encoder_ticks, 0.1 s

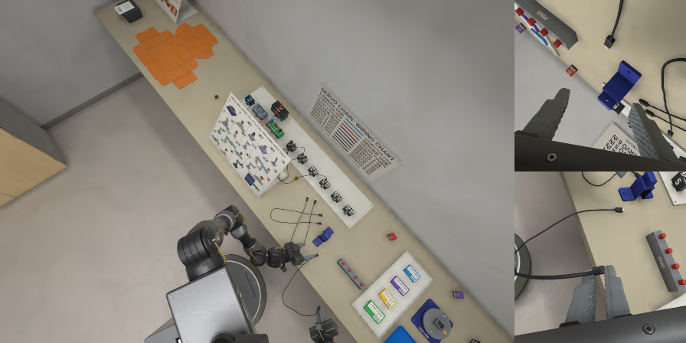R joints 33 54 -73 117 -26 -26 10, 418 -180 948, 36 56 -74, 87 7 48, 12. L joints 21 20 -85 85 49 -35 -110, 510 76 875, 87 -21 -44, -6 86 -51, 70. Torso joints 929. Base. Camera 170 166 2284, 19 27 -94, 91 -42 6
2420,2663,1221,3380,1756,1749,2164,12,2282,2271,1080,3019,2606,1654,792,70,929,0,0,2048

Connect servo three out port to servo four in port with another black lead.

2480,2675,1216,3392,1618,1773,2322,0,2293,2220,1058,2974,2657,1603,674,72,929,0,0,2048
